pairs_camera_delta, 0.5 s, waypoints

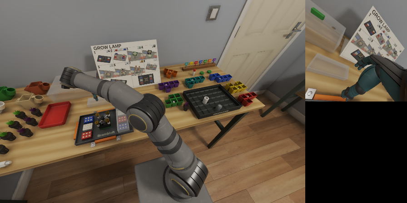R -288 -43 622, -2 66 75, 17 -74 65, 68, tips 12 -1 105, 18 80 106, 4 79 105. Base. Camera 549, 0 -67 -74

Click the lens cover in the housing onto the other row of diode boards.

position x=+65 y=+39 z=-36 rotation rx=-0.7 ry=+23.5 rz=+24.9 grip=-1 thumb thumb_x=+0 thumb_y=+0 thumb_z=+0 index index_x=+0 index_y=+0 index_z=+0 middle middle_x=+0 middle_y=+0 middle_z=+0 | base forward=+0 left=+0 turn_left=+0.0
